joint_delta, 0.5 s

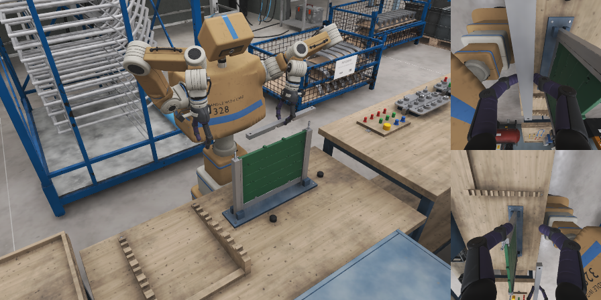R joints 159 28 -130 104 -78 54 -30, 341 -282 1127, 0 0 -100, -100 0 0, 45, tips 0 -31 146, 0 31 146. L joints 135 40 -99 139 -60 31 21, 263 161 1025, 1 -26 -97, 100 3 0, 19, tips 0 18 145, 0 -18 146. Torso joints 454. Base. Camera 1247 -712 1779, -71 41 -57, 53 85 -5

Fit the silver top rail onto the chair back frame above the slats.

R500500500500500500500501t500500500i500500500 L541347500244469609412485t500475487i500537478 B500500500
